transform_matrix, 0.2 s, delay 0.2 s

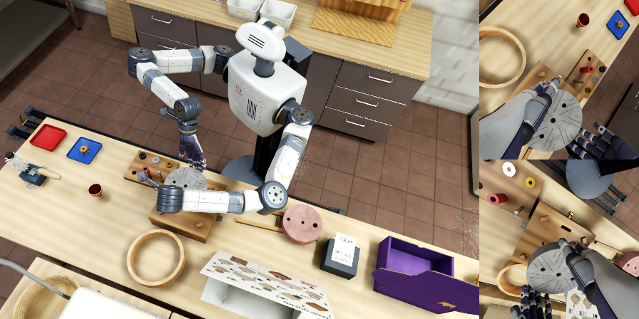R 517 61 1129, 81 41 -41, -47 4 -88, 30, tips 56 103 75, 27 142 98, 5 154 101, -18 145 98, -40 123 85. L 542 97 1132, -80 -43 -42, -53 18 83, 30, tips 56 -104 74, 26 -143 97, 4 -154 101, -18 -148 94, -40 -122 86. Base. Camera 774 605 2134, -38 -36 -85, -74 67 4
right matrix: 0.341 -0.470 0.814 0.517 -0.912 0.043 0.407 0.061 -0.226 -0.882 -0.414 1.129; gripper: 0.030; thumb: 0.056 0.103 0.075; index: 0.027 0.142 0.098; middle: 0.005 0.154 0.101; ring: -0.018 0.145 0.098; little: -0.040 0.123 0.085
left matrix: 0.283 -0.532 -0.798 0.542 -0.885 0.176 -0.431 0.097 0.370 0.829 -0.421 1.132; gripper: 0.030; thumb: 0.056 -0.104 0.074; index: 0.026 -0.143 0.097; middle: 0.004 -0.154 0.101; ring: -0.018 -0.148 0.094; little: -0.040 -0.122 0.086
base: 0.000 0.000 0.000

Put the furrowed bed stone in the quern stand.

right matrix: 0.334 -0.406 0.851 0.529 -0.912 0.091 0.401 0.061 -0.240 -0.909 -0.340 1.127; gripper: 0.015; thumb: 0.056 0.104 0.075; index: 0.027 0.141 0.099; middle: 0.004 0.124 0.124; ring: -0.015 0.133 0.109
left matrix: 0.302 -0.488 -0.819 0.529 -0.883 0.181 -0.433 0.091 0.360 0.854 -0.376 1.127; gripper: 0.014; thumb: 0.056 -0.103 0.075; middle: 0.004 -0.144 0.111; ring: -0.014 -0.118 0.118; little: -0.040 -0.123 0.083
